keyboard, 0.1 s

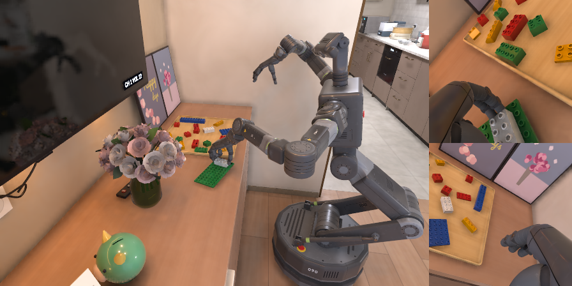R 274 396 1457, 0 100 0, -90 0 43, 96, tips 15 -12 123, 21 106 124, 4 106 125, -13 107 122, -28 104 102. L 32 651 1050, 0 100 -1, 86 0 -50, 57, tips 14 -12 124, 23 -84 125, 6 -84 125, -10 -43 56, -22 -42 51. Base. Camera 692, 0 47 88, 100 0 0

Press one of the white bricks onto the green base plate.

L> f4 w1 x15
